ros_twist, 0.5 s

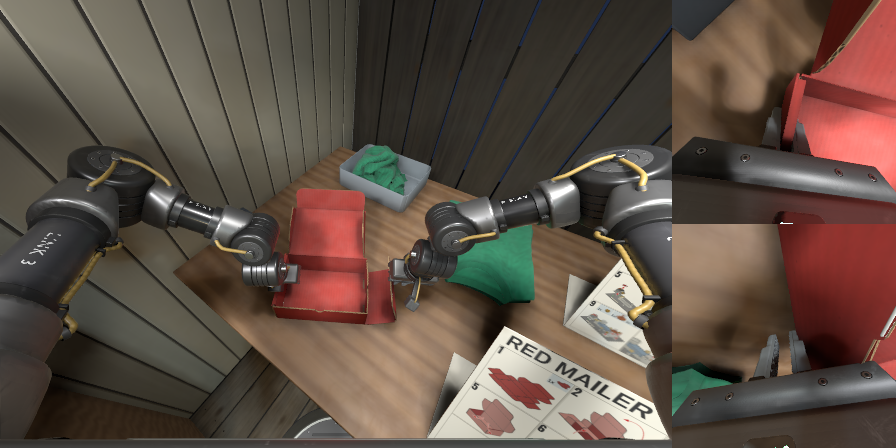R 483 -181 37, 30 10 -95, 6 99 12, 16. L 505 144 27, 45 -2 -89, -5 -100 0, 9. Base. Head 0 48. Camera 127 -3 663, 68 0 -74, 0 -100 0

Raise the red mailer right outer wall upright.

right_twist: {linear: {x: 0.004, y: 0.074, z: 0.071}, angular: {x: 0.56, y: 0.02, z: -0.02}}
right_gripper: {position: 0.020}
left_twist: {linear: {x: 0.000, y: 0.000, z: 0.000}, angular: {x: 0.00, y: 0.00, z: 0.00}}
left_gripper: {position: 0.006}
cmd_vel: {linear: {x: 0.000, y: 0.000}, angular: {z: 0.002}}
head: {pan: 0.00, tilt: 0.00}
